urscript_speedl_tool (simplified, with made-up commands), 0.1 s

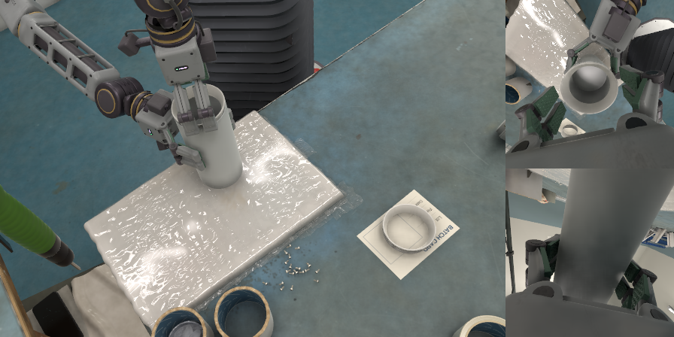R -150 630 473, 85 -1 -53, 53 -1 85, 89. L -157 534 478, -1 100 1, -18 -1 98, 99. Camera 742, -10 84 54, 99 12 0

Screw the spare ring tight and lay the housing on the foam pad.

right: speedl(in_tool([0.002, -0.001, 0.004, 0.00, 0.00, 0.00]), a=5)
right: rq_move(75)
left: speedl(in_tool([-0.005, 0.000, 0.000, 0.00, 0.00, -0.02]), a=5)
left: rq_move(29)
